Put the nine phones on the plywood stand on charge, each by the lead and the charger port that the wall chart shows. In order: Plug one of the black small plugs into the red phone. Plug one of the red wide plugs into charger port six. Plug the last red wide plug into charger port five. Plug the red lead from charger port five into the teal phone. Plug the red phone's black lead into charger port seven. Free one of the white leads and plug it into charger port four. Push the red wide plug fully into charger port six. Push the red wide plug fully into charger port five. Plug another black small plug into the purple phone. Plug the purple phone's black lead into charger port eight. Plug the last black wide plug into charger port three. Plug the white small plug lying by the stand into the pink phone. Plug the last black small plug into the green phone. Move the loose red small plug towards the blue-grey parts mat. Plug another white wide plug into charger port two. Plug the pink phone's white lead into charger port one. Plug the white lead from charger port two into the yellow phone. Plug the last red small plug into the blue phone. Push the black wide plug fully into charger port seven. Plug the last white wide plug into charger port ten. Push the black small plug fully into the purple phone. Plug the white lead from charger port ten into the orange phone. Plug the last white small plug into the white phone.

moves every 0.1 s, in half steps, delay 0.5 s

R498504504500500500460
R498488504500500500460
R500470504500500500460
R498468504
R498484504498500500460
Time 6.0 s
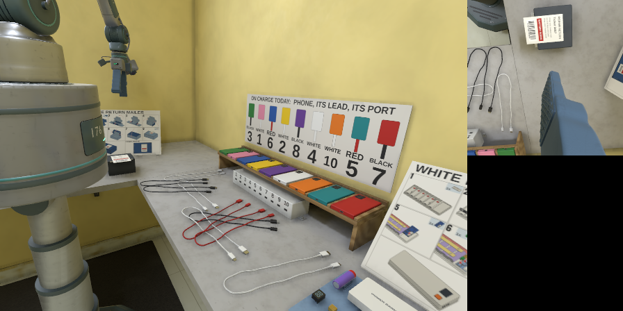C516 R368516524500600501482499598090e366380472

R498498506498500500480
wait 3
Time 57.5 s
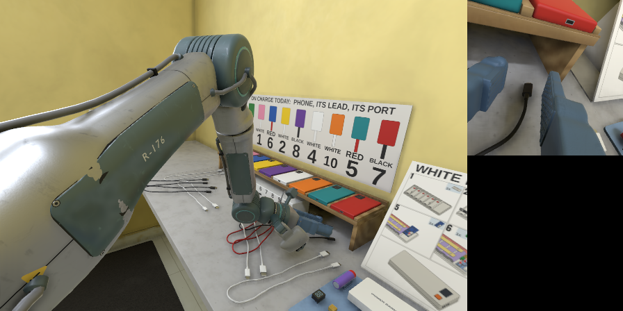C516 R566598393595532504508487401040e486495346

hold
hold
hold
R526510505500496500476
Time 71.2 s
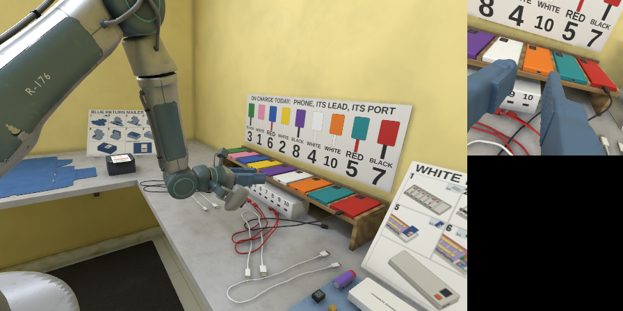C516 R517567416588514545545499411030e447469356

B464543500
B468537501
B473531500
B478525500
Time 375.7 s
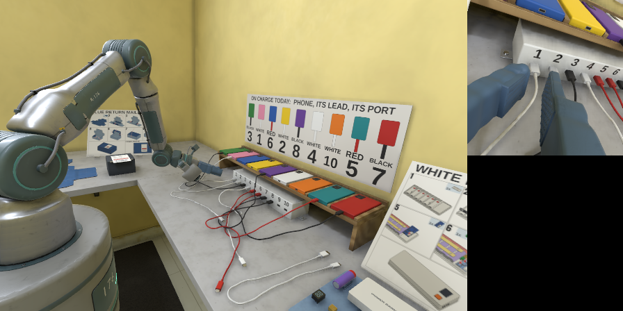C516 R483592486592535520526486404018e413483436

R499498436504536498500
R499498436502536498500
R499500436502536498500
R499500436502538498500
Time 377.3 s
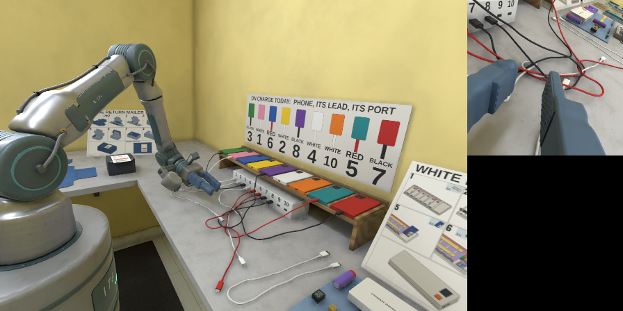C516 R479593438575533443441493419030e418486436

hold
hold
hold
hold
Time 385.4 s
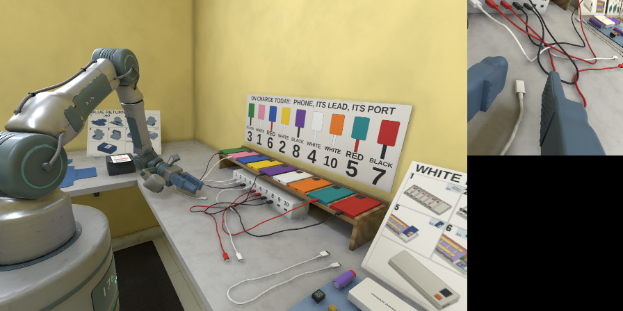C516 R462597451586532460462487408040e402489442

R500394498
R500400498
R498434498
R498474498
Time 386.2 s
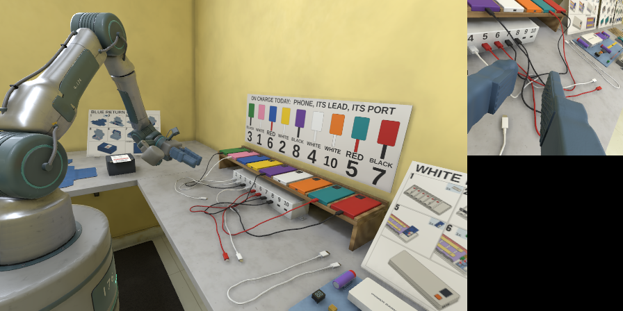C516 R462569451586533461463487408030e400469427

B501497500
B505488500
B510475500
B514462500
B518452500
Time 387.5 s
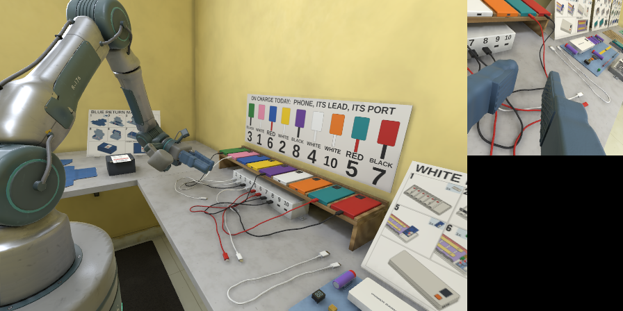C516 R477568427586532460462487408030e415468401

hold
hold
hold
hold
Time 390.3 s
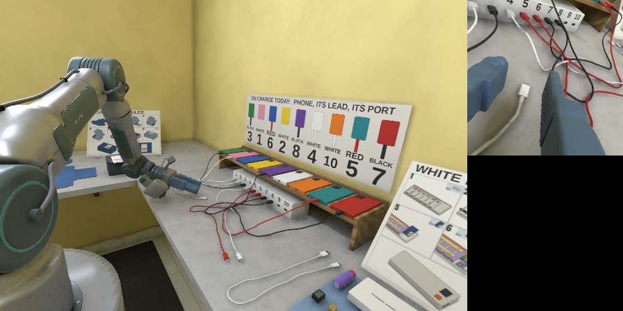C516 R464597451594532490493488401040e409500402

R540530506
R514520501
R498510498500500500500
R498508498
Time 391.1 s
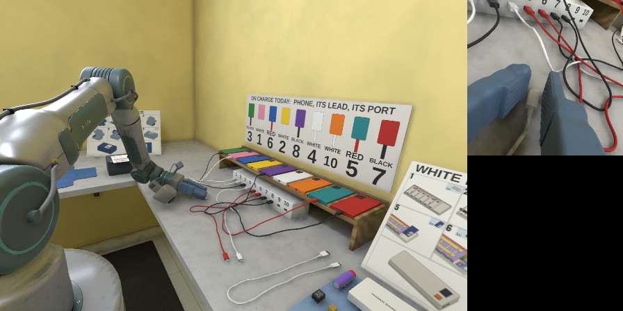C516 R471603453594532489493487401017e414505405

hold
R498504500500500500497
R498506500500500500493
R498506500
hold
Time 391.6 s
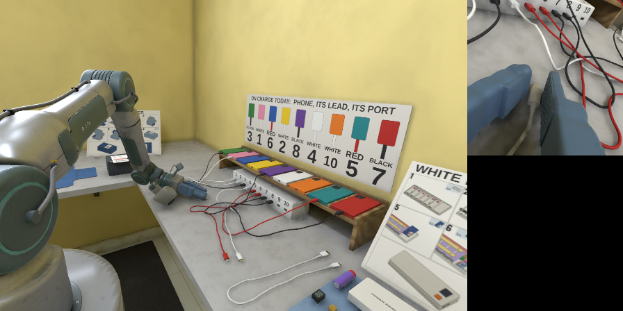C516 R471604453594532489493488401016e414506405

R498504496
hold
R498496496
R498490496
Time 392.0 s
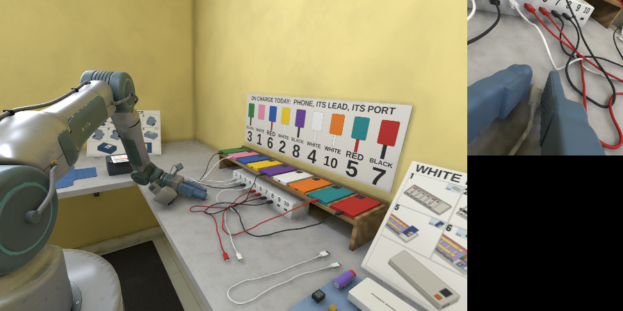C516 R471605454594532489493489401014e414507405

R498478496
R498470496
R498478498
hold
hold
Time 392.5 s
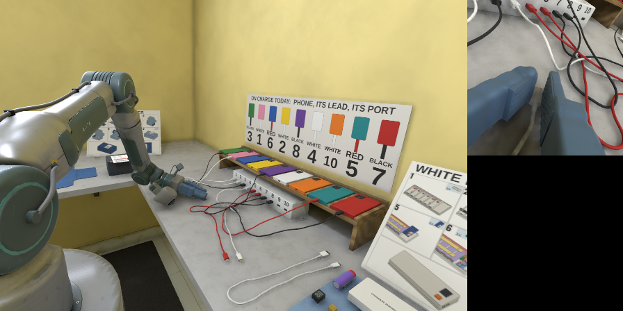C516 R471605454594532489493488401010e414507405

hold
R512468511500492500497
R527442527500484500497
R544432544502474500497
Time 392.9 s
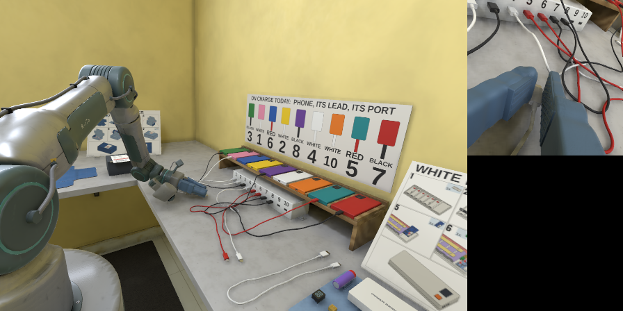C516 R471601453594532489493488401010e414504404

R554446556502466498497
R561452565500464498500
R561454569500462498500
R563454569502462500500
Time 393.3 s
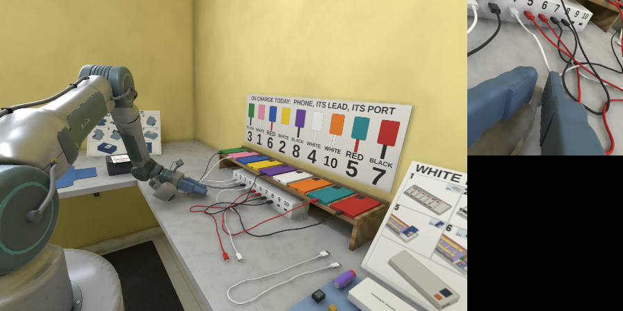C516 R472599454594532491495487401010e414502404

R561456567502462500500
R561462563502464500500
R560470557502466500500
R554482544502474500500
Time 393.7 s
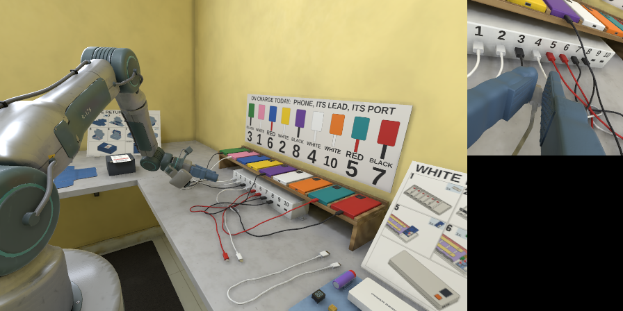C516 R483588466594532511516488402010e421493399

R543490532502484500500
R521496517502492500500
hold
R498498498
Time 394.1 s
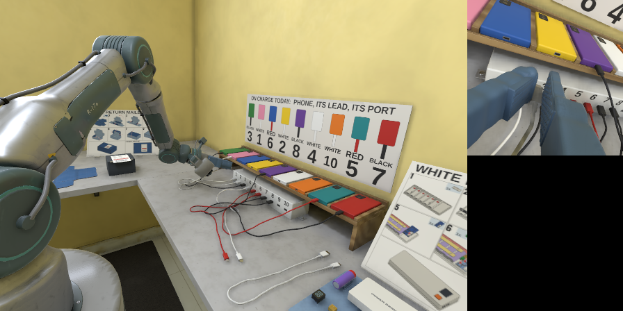C516 R496579480588531535540488409010e431488395

hold
hold
hold
R518494503508500492500
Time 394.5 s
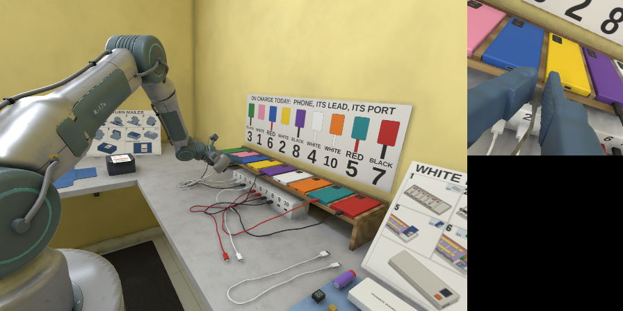C516 R505577488583531546551489415010e437488394

R536492508517500485500
R548492510521500481500
R546490510523500481500
R544488510523500481500
R542490508521500483500
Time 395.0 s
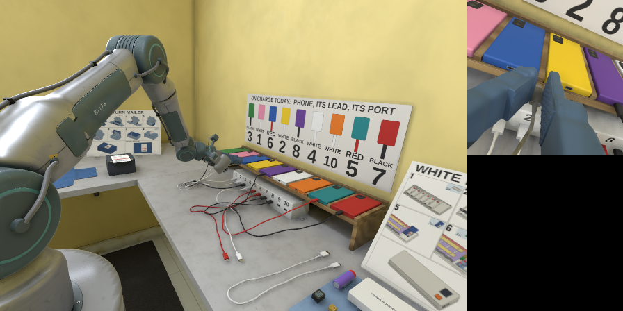C516 R505578488583531546552490415010e438488394

R526496505515498489500
R508504498506498494503
R498504498
R496506496
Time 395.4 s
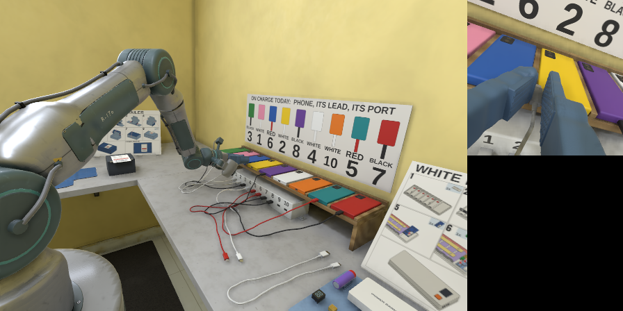C516 R514577490586515549550495414010e442495397

R494506496
R492512494
R492514494498500500496
hold
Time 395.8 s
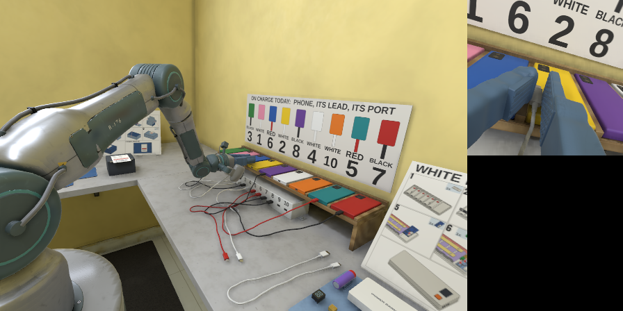C516 R520576492586503551551500414010e446502399

R492512496496500502500
hold
R494512494
hold
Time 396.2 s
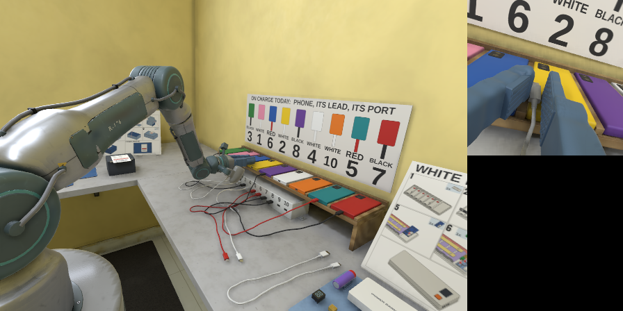C516 R519577492586502550550500414013e446503400

hold
R496512498
R500510500496500502494
R500508500
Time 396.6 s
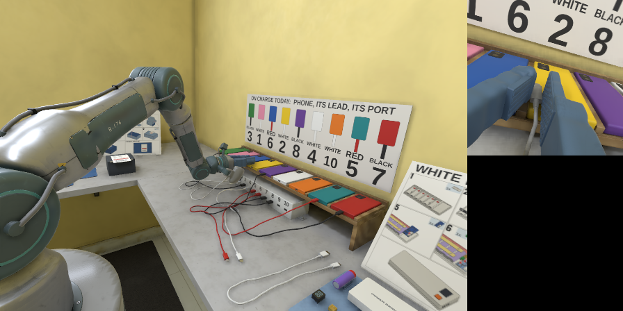C516 R519577492587502550550501413011e446504400

R500502500
R500494498
R496488494
R483488475
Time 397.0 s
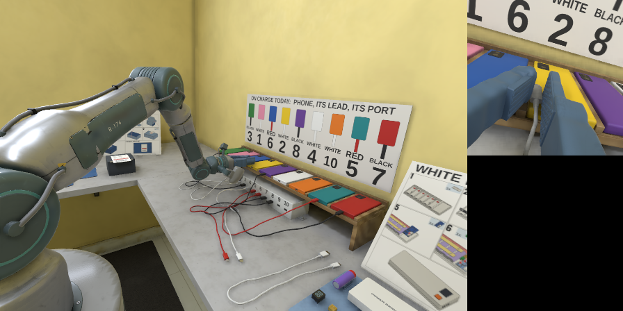C516 R519577492587502550550500413011e446504400

R470492455498500502500
R466500447496500506500
R474508451496500508500
R483516465498500506500
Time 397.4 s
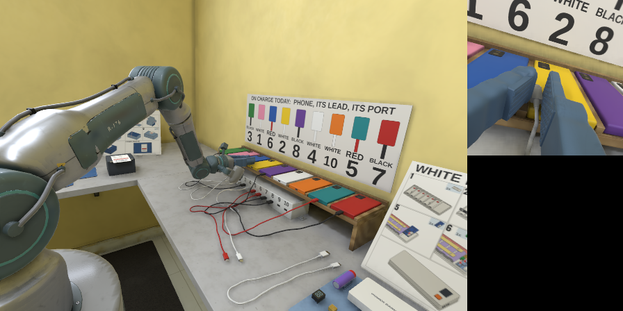C516 R519577492587503550550500413010e446503400

R493520478
R498514490
hold
hold
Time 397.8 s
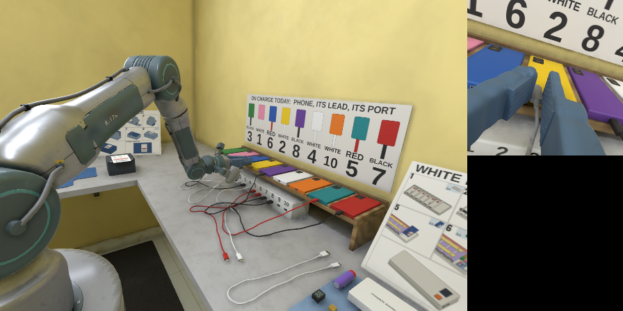C516 R515577485586506550551499414010e444496398

hold
R508496498494508508500
R516498499489516514500
R514496501492512510500
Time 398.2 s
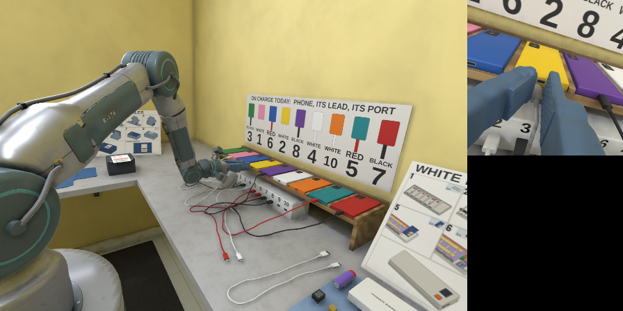C516 R513581480586509550551499414010e444495397

R508498500
R504496500
R504496500
R504496502
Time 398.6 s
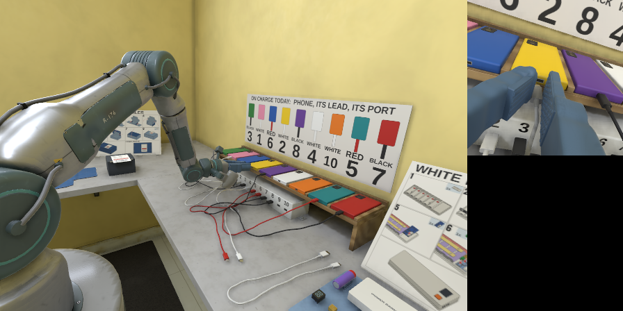C516 R514581480587512547547498412010e444495397

hold
R504494500
hold
R506494502
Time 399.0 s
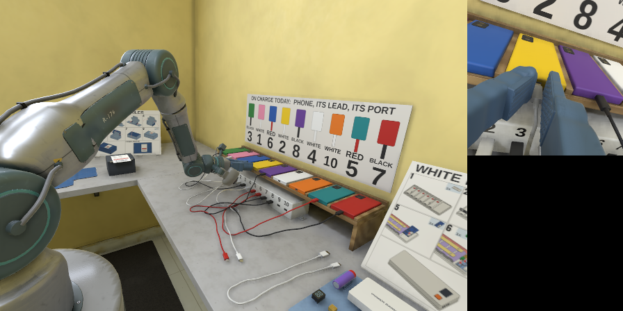C516 R516581480589516543544497410010e444494397

R508494502
R508494504
R510494504
R512494505
R512494503
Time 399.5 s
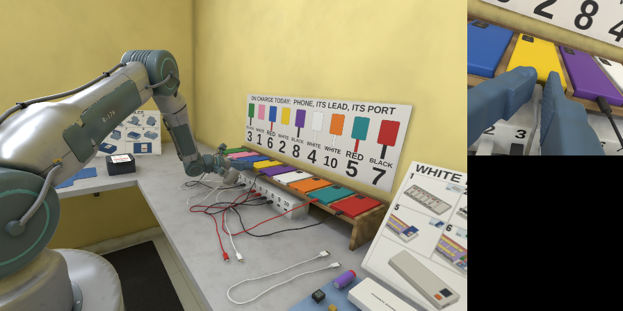C516 R517581481588517544545497411010e444495397

hold
hold
hold
R504494498502502498510
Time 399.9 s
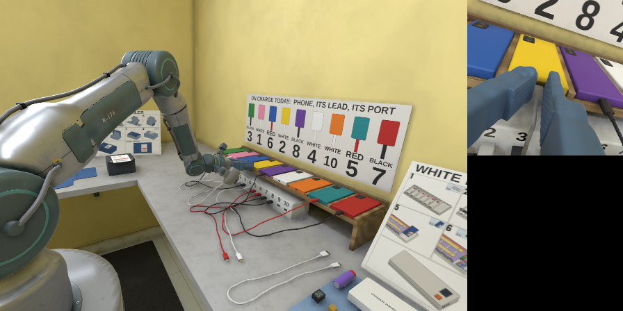C516 R517581482588517544545497411010e444495397

R502494496502502498504
hold
R500494496
R494492494
R486486489
R477472487500500500500
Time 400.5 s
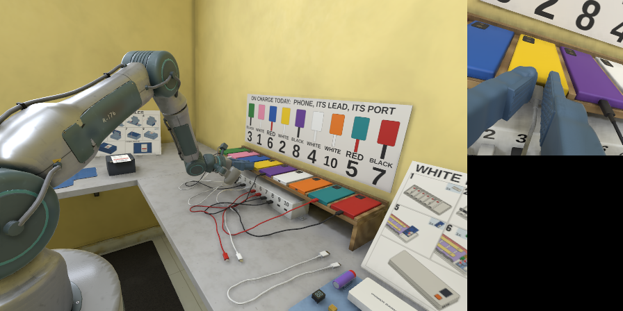C516 R517581482589517543544497410010e444495397

R473460481500502500525
R476474457500512500500
R479496431498522502500
R481512419496532502500
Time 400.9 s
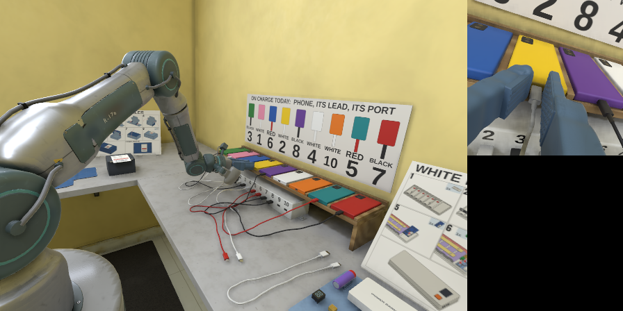C516 R518580481589517543544497410014e444495397

R482512417496538502500
R480514417496542502500
R480512417498542504500
R480512417498542504500
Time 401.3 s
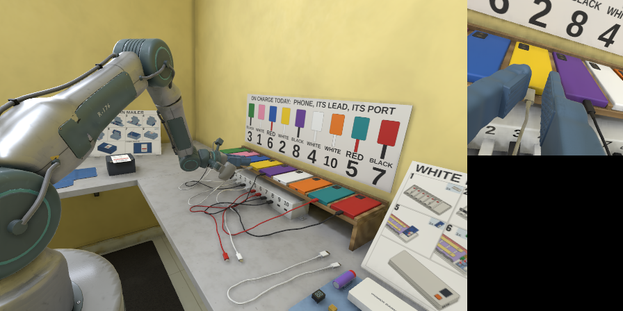C516 R513575477590517540541497409024e441489394

R482512415498542504500
R480512417498540504500
R478512417498540504500
R478510417498542504500
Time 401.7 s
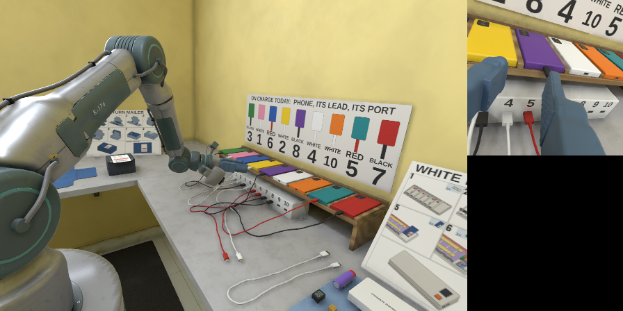C516 R509578460597519517518495402039e436488395

R478512417498542504500
R477512419498542504500
R476512417500542504500
R476512417500542504500
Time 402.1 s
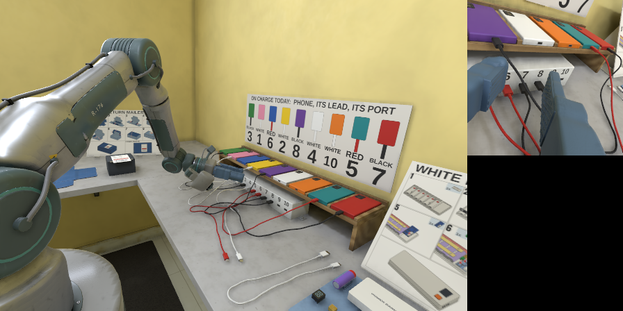C516 R505581444597522490491494401039e434489396

R476512417500540504500
R475512419500540504500
R475512419500542504500
R475512419500542506500
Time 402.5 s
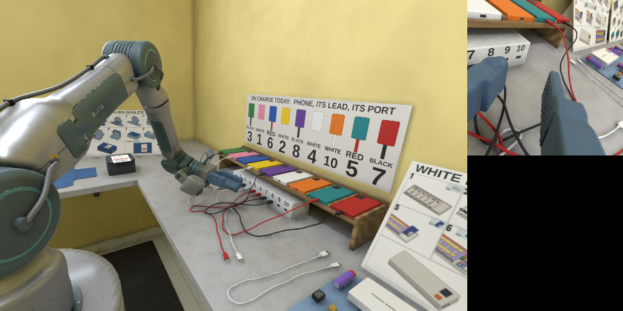C516 R501584427590524463464492407039e434490397

R473512421502540504500
R473512421502540504500
R473514421502542504500
R475516421502542504500
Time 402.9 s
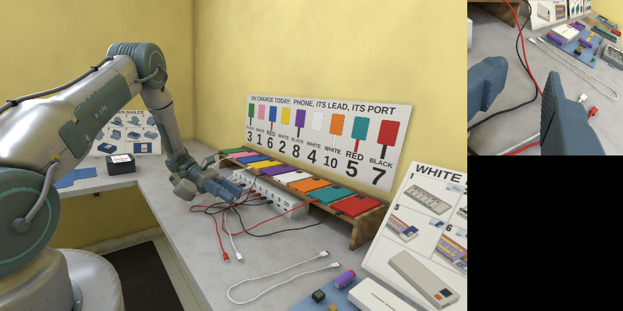C516 R496586411575527440440491421039e437491396

R477520425502540504500
R485528435502532504500
R494532448502524502500
R497522468502514502500
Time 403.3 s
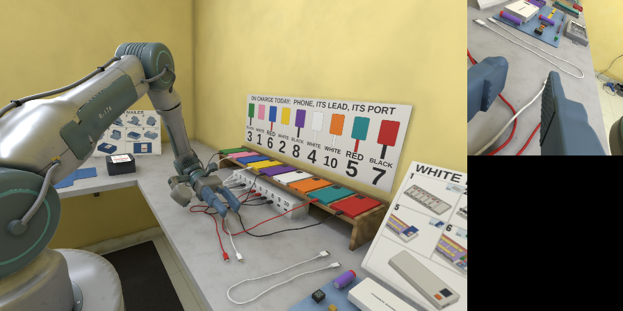C516 R491589395555529422421489440039e442491395

hold
R498498498500500500500
hold
R500496502500498500490
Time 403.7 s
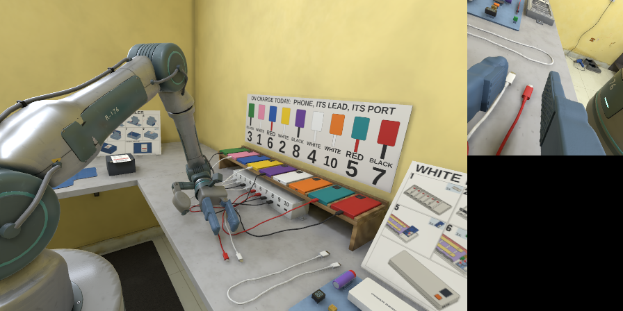C516 R487594380531531410408487463039e450492393

R505484522500488498500
R512470547498478496500
R517468563496468496500
R519474567494464496500
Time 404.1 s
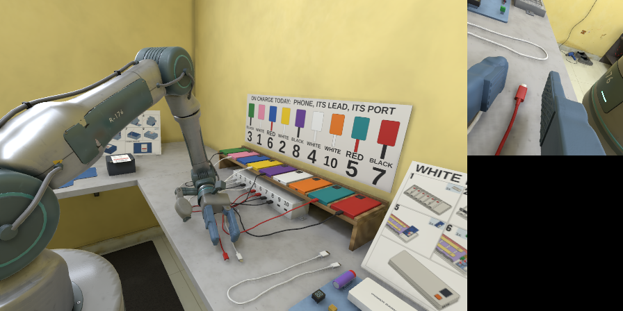C516 R487597376526532409406486469039e453493393

R519478567494462496500
R519480567496460496500
R519480567496460494500
R517480567498460494500
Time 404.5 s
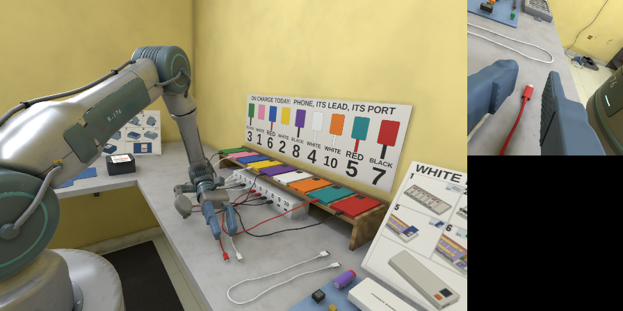C516 R489594381533531411409487462029e450493393

R517480569498460494500
R517478569498460494500
R517478569498462492500
R517478569498460492500
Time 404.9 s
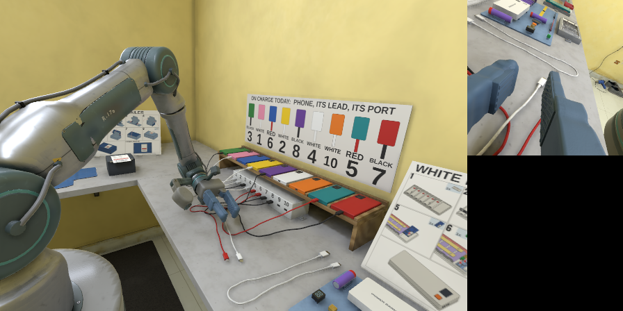C516 R493590396556527422421488439029e443493396

R517480571498460494500
R515480571498460494500
R515478571500460494500
R515478571500460494500
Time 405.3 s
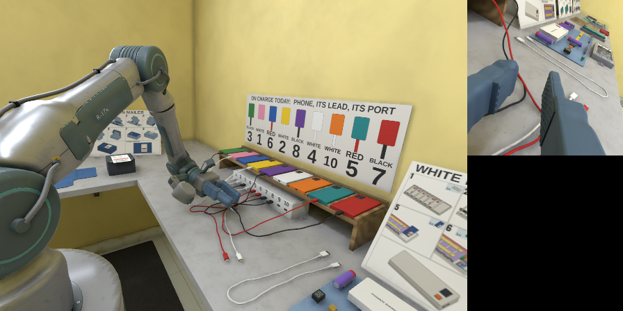C516 R497586410577523440441489420029e437492397

R515478569502462494500
R515480571502462492500
R513480571502460492500
R513478571502460494500
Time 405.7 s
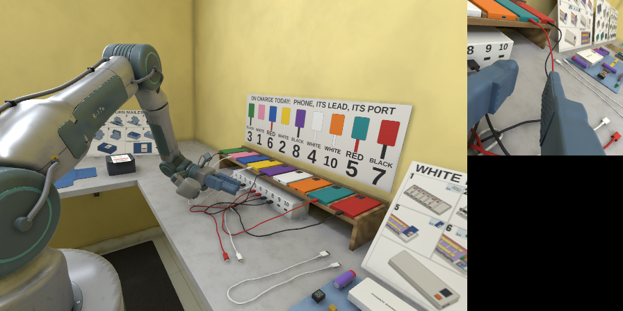C516 R500582425591518463464490407029e433492397

R513478569502460494500
R513478571502460494500
R513480571504460494500
R511480571504460494500
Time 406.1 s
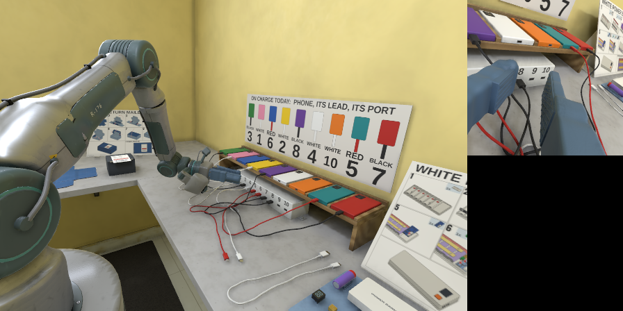C516 R503579441598514489490492401029e432490397

R513484569504460494500
R515490567504460496500
R522506557504466496500
R524518541502476498500
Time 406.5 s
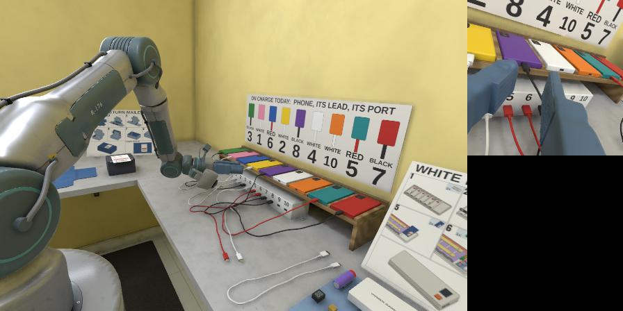C516 R506575456598509517518493402029e434488395

R515516523502486498500
hold
hold
hold
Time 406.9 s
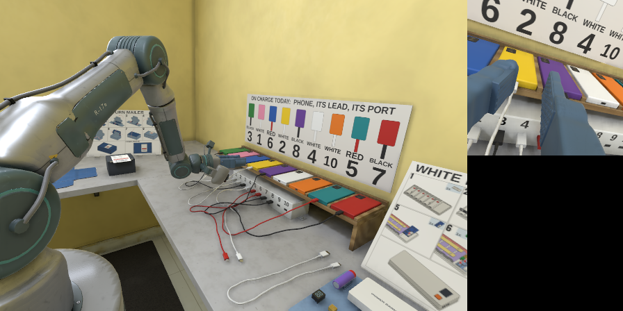C516 R509572471590505543544495410029e439488394

R502498496
hold
hold
R502496496
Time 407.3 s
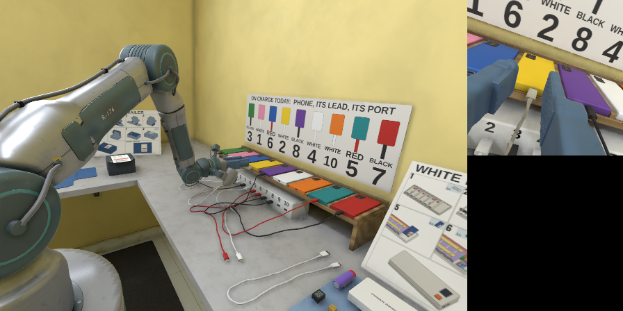C516 R512575477584503553553496416029e444492395

hold
hold
hold
R498506506494504508483
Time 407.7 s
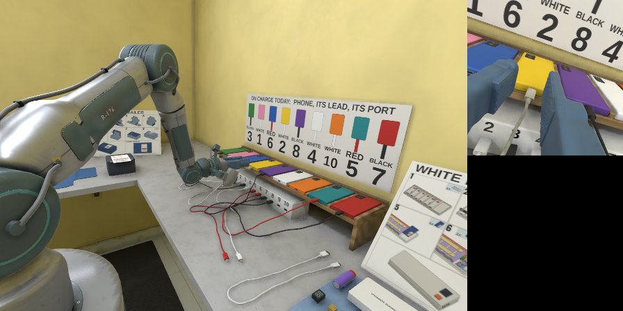C516 R512575477584503553554496416029e444492395

R497516512489510514500
R500518510
R500518504
R502514500500500502500
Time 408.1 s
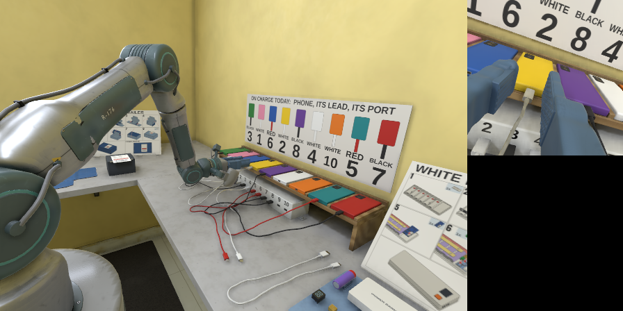C516 R512575477584503553554496416029e444492395

R500508500
R500502500
hold
R498496500
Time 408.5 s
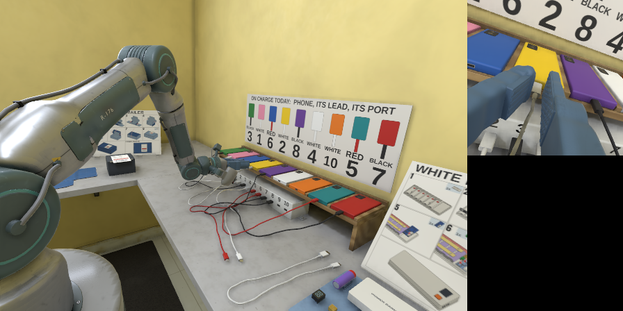C516 R513579479586510549550494414012e443492396

R498496500500500500494
hold
hold
hold
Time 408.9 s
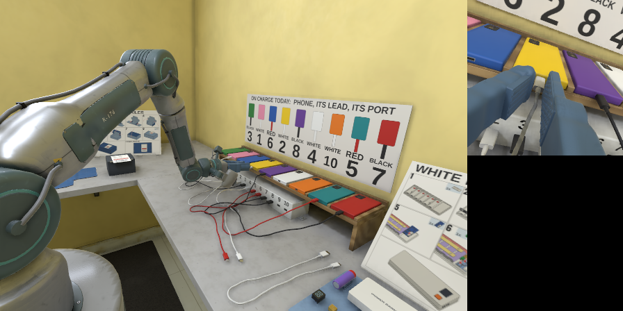C516 R513581480586511549550495414012e443494397

hold
R500496498500498500500
R502496498500496500500
R506496498500494500500
